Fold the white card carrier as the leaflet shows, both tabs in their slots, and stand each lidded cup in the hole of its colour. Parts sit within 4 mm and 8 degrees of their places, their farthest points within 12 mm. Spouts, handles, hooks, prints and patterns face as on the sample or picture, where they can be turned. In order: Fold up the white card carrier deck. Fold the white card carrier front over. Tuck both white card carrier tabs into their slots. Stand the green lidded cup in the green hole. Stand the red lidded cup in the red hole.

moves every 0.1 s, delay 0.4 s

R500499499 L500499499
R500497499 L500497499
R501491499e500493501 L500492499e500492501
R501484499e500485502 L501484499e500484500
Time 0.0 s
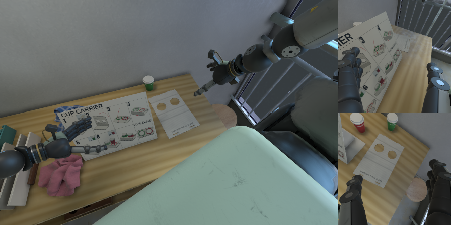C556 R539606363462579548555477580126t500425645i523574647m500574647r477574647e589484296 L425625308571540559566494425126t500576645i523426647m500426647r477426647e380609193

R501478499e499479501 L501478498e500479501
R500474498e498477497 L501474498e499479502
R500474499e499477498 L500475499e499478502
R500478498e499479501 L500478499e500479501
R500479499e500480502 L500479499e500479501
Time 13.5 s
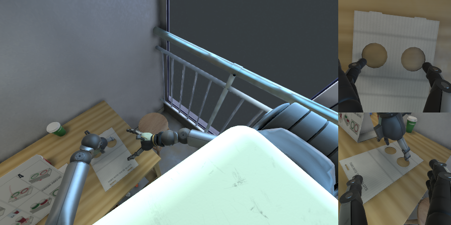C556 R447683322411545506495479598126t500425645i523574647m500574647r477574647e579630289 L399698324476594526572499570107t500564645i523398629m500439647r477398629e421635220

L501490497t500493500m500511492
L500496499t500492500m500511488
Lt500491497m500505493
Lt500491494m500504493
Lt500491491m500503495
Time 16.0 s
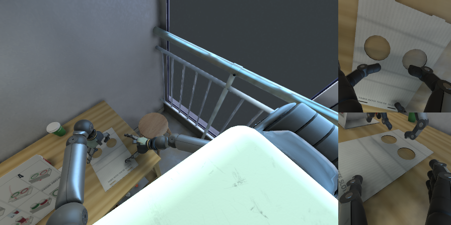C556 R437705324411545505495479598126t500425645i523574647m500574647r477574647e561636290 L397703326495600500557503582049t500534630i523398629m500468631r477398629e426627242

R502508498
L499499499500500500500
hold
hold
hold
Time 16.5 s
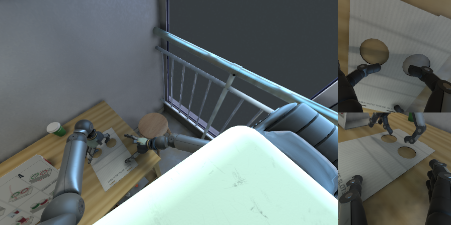C556 R437706325410544504496482598126t500424645i523574647m500574647r477574647e559636291 L396707327498600497557503582049t500534630i523398629m500468631r477398629e424625246

R502509498 L500506500
R502511498 L501512500
R502513497 L501514499
R502515497 L500513499
L499511499
L499509499
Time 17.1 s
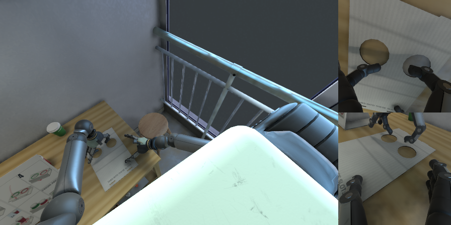C556 R437707325410544504496483598126t500424645i523574647m500574647r477574647e559636291 L396708327498600497557504582049t500534630i523398629m500468631r477398629e423624247

R502514496507501497500 L499505499
hold
Lt500498501m500504500
Lt500496501m500505500
Lt500495501
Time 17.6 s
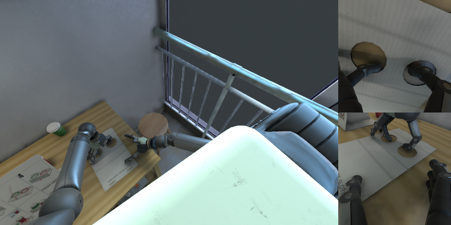C556 R436707326410544502495485599126t500424645i523574647m500574647r477574647e557636292 L396714327498600498557503582048t500533628i523398629m500467631r477398629e422623249

Rt500501501 Lt500493501m500505500
Lm500505500
Rt500502501 Lm500505500
Lt500502501m500505500
Lt500499499i500501501m500505498r500501501
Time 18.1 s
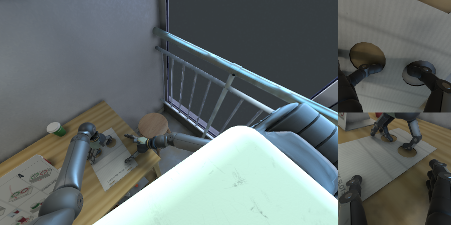C556 R436707326410544502495486599126t500424645i523574647m500574647r477574647e557636292 L396714328498600498557503582041t500530628i523398629m500471631r477398629e422622249

Lt500494497i500504504m500513494r500504504
Lt500488495i500506505m500519490r500506505
Lt500487495i500506505m500520489r500506505
Rt500502501 Lt500485495i500506505m500522489r500506505
Lt500486495i500506505r500506505
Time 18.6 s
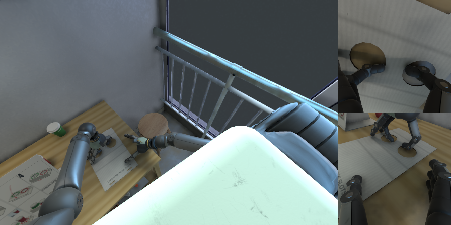C556 R436707326410544502495486599126t500424645i523574647m500574647r477574647e557636292 L396714328498600498557503582036t500529628i523398630m500475631r477398630e422622249

hold
Rt500503500 Li500507505r500506505
L499502497501499500500
L500499497503499502500r500507505
Rt500503501 L500495497506499505500t500485494i500506505r500509506
L501491498509499507500
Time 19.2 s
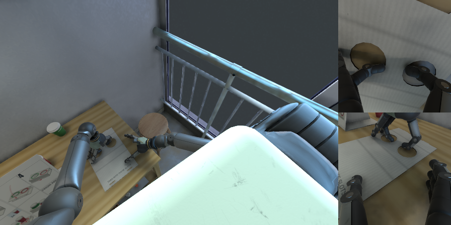C556 R436707326410544502495486599126t500424645i523574647m500574647r477574647e557636292 L395714327497600498557504582035t500528628i523402633m500476631r477401632e422622250

L502489497511499509500i500507505m500521487r500506505
Rt500504502 L503487496514499510500i500508505r500507505
L504487495515499511500
L505487495515499511500r500508506
R503513497t500504503 L506487494515500511500
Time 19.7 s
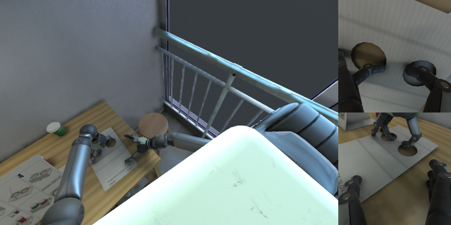C556 R436707325410544502495486599126t500424644i523574647m500574647r477574647e558636292 L396711327488599506557502582034t500528629i523404635m500476632r477404634e424630237

L507487494515500511500i500507504e486503467
L508487493515500510500e488501472
L509486492516499511500i500507504e486498477
Rt500505502 L509487492516499511500
L510488491516500511500
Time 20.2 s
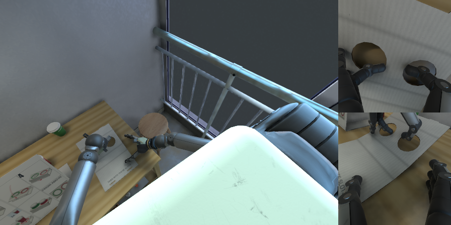C556 R436707326410544502495486599126t500424645i523574647m500574647r477574647e558636292 L397703325466589530558494581034t500528630i523407636m500476632r477406636e417634218

Rt500505501 L511489490516500511500
L511490489516500510500
L512491488516500511500e505503498
Rt500506502 L512492488516499511500e510505500
L508492489516499512500t500490497i500507504m500509498e515506501
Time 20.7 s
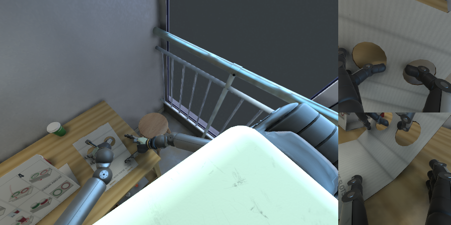C556 R436707325410544502495486599126t500424645i523574647m500574647r477574647e558636292 L400696322448568551561487578034t500528630i523408637m500476632r477406637e410632211

L509493489515500512500t500507505i500484489m500491511r500487489e521508498
L507495492511500509500t500506506m500493511r500486489e519507497
L503498496t500502504i500485489m500497507
Rt500506503 Lt500495501m500503502
Rt500507503 Lt500492500m500505500
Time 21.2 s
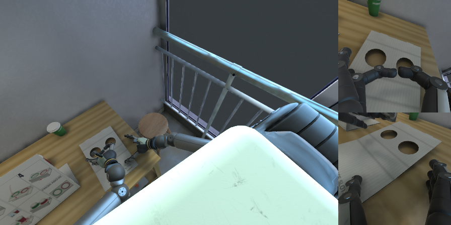C556 R436707325410544502495486599126t500424644i523574647m500574647r477574647e558636292 L405691317437539567564479574000t500513624i523415642m500497621r477411640e416635211

R499500500500500500500 Lt500493500m500504500
Lt500495500
Rt500502501 L500499499t500495500
Rt500497499 Lt500495500
Rt500496498 Lt500499499m500502499
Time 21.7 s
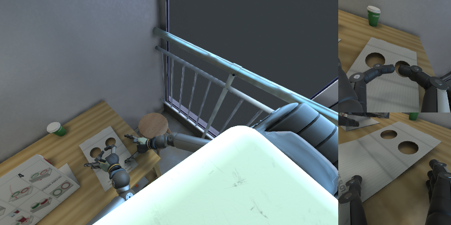C556 R436707325410544501495487599126t500425645i523574647m500574647r477574647e558636293 L407690315435531569565478572002t500513629i523398629m500494631r477398629e419636210

R502500498502500500500t500495498 L500500500499500499500t500501499m500501499
R501502499503500499500 L497502503496499497500t500511501m500491501
R501504500503500499500t500496499 L494504506491497494500t500518503m500478503
R502507499503500499500t500497499 L493506508488496492500t500524503m500473503
R503509498504501499500 L491507510486496490500m500479501
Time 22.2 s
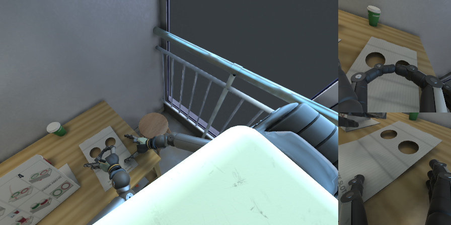C556 R436707325410544502495486599126t500427646i523574647m500574647r477574647e558636292 L407689314435531569565478572000t500509630i523398629m500494631r477397629e419636209

R504510497505501498500 L490508510485496489500e492496511
R504512497506500497500t500499499 L490508510484497489500t500506500
R503514497507500497500t500499499 L491509509485498488500
R504515497508500497500 L491510509486499488500
L492511508486500487500
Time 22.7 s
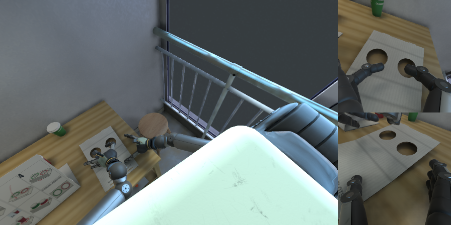C556 R436707326410543504497484599126t500424645i523574647m500574647r477574647e558636291 L403693319437553557558484580046t500532632i523398629m500468634r477397629e416634214

Rt500501500 L492511508486500487500
L491512507485500487500
L493513507485500487500
L494514506487500488500
Rt500501501 L495513505488500488500
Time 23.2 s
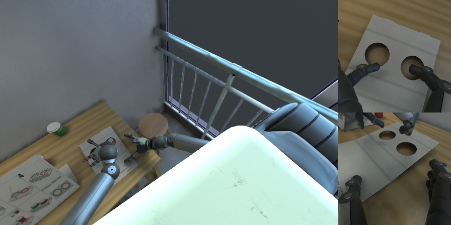C556 R436707326410543504497484599126t500423644i523574647m500574647r477574647e558636291 L399699324450578537553495585053t500536632i523398629m500465634r477397629e419635219

R504515497 L495513504488500488500
Rt500502501 L496512503489500490500
Rt500502501 L497510502491501492500
L498508501492500493500
L497508501493500494500
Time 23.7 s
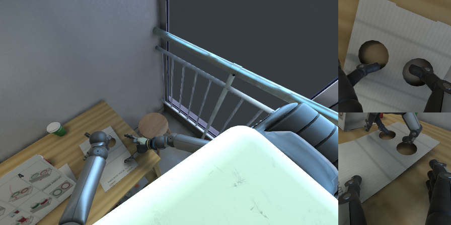C556 R436707326410543504497484599126t500423644i523574647m500574647r477574647e558636291 L396707326470594514553504585053t500536632i523398629m500465634r477397629e428633233

L498505501495500495500
Rt500502502 L499503499t500501500
hold
Rt500503501 Lt500502501
Lt500498498m500503497
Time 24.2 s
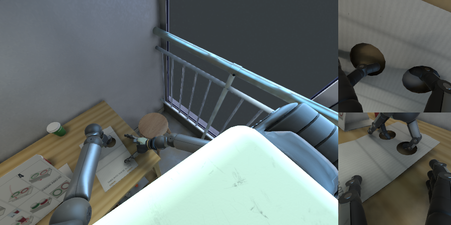C556 R436707326410543504497485599126t500424644i523574647m500574647r477574647e558636291 L395712327484599499554510583052t500535631i523398629m500465634r477397629e428626246

Lt500494498m500507497
Lt500491499m500510498
Lt500490499m500511499
Lt500492500m500511500
Lt500494500m500499500
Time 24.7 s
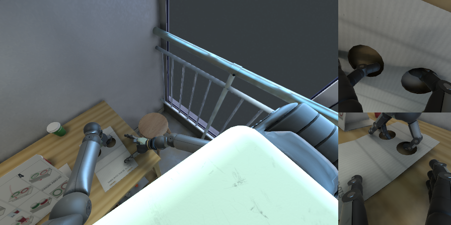C556 R436707325410543504496485599126t500424645i523574647m500574647r477574647e558636291 L396713327486599498554510583049t500534630i523397629m500467632r477397629e428626246

Rt500504501 Lt500499499i500501501m500504497
Lt500495497i500505504m500512493r500503502
Lt500491494i500506505m500520489r500506505
Lt500489494i500506505m500521489r500506505
Rt500504502 Lt500489495i500506505m500520490r500506505
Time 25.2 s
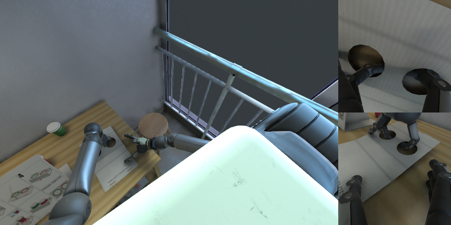C556 R436707325410543503496485599126t500424645i523574647m500574647r477574647e558636291 L395713327485599497554510583031t500524630i523397629m500475632r477397629e428626246

Lt500491497i500506505m500515493r500506505
Lt500493499i500506505m500512495r500506505
Lt500495500m500509497
Rt500504502 L501501501t500497501i500506505m500505499
L501500501503501501500t500499502m500501501r500507506
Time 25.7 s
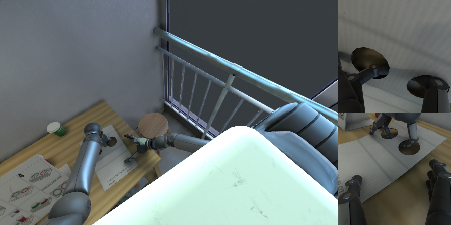C556 R436707326410544503496485599126t500424644i523574647m500574647r477574647e558636292 L395713327484599496554512583006t500514624i523399630m500490626r477400632e428626247

L501497500506501505500m500500502r500508506
L501494499509501510500t500499502m500500502r500509507
L502493498511501513500t500499501i500506505m500499501r500507505
L503492498512501514500t500500501i500506505r500504503e489512467
L504490497513502515500i500506505m500498500r500502501e484509468
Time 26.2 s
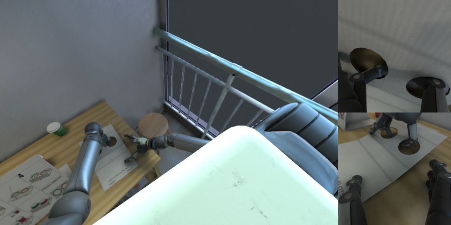C556 R436707325410544503496485599126t500424645i523574647m500574647r477574647e558636291 L395712327482598497554512583000t500511627i523398630m500494627r477401632e428627244

Rt500504502 L505489497514502514500i500504503r500499500e484506472
L506488496515501512500t500499500i500501500r500498499e483503475
L507487494516501511500i500499499m500501500r500498498
L508486493516501511500t500505500m500494500r500498498
L509486492516501512500t500499500i500499499m500501500
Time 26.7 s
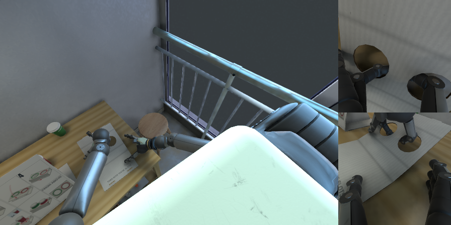C556 R436707326410544503496485599126t500424645i523574647m500574647r477574647e558636292 L395707326457589515552511585002t500512629i523403634m500492630r477404635e422632230

L509487492515500512500t500505500i500499499m500496499
L509488491515500512500t500502500i500495496m500498499r500497497
L509489491515500512500t500504500m500496498
L510490489515499513500e510502507
L511490489515499513500e517504506
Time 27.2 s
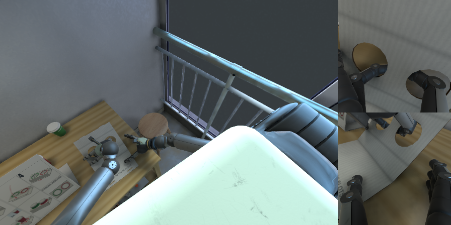C556 R436707326410544503496485599126t500424645i523574647m500574647r477574647e558636292 L398699324440570538552498585007t500513629i523402633m500488632r477400632e414631223

L512490490515500512500m500499499e526509500
L512491489515500512500e534513494
L513492489515499512500m500501499e539514492
Rt500505501 L512493491513499511500m500503498e541512491
L509497494m500504498e532508490
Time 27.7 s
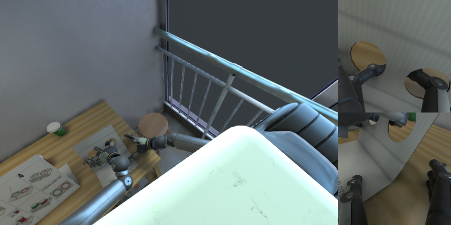C556 R436707325410544503496485599126t500424645i523574647m500574647r477574647e558636292 L402693320427542554554487583016t500516628i523397629m500483631r477398629e419633224

L503501500498500499500m500505498e514504490
L497504507491500493500m500506497e502502490
Rt500504502 L494506511488500490500m500507497e500502491
L492507511486500488500e499501494
L492509511485500488500m500506497e495500500
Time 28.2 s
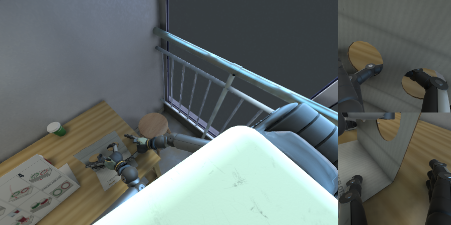C556 R436707326410544503496485599126t500425645i523574647m500574647r477574647e557636292 L407689316422519559556480580019t500517628i523397629m500481632r477397629e433638219

Rt500506503 L492510511485500488500m500505498e493498506
Rt500507503 L493510510485500488500e493497509
L493510509486500487500
L493512510486500487500
Rt500508503 L493513508485500488500
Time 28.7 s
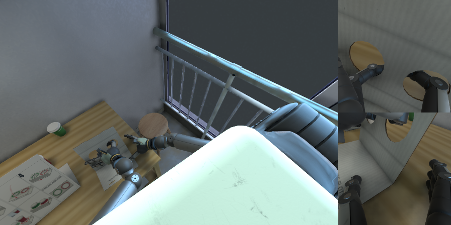C556 R436707325410544503496485599126t500423644i523574647m500574647r477574647e558636292 L403693321428547552553489584014t500517629i523397629m500485630r477397629e431638218

L494513507485500488500m500501499
L494513507486500488500
L494512506488500489500m500499500
Rt500508504 L495509504491500493500m500499501
L497504501495500496500m500499501
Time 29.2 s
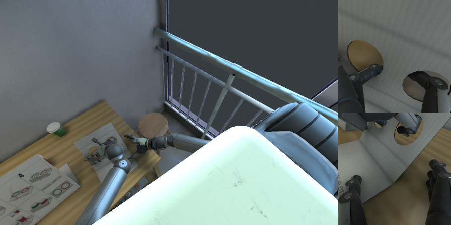C556 R436707325410544503496485599126t500423644i523574647m500574647r477574647e558636292 L399701325442573535552500586012t500517629i523397629m500487629r477397629e431636225

Rt500509504 Lm500498501
L499500499
Rt500509503
Le495500499
Le490499498
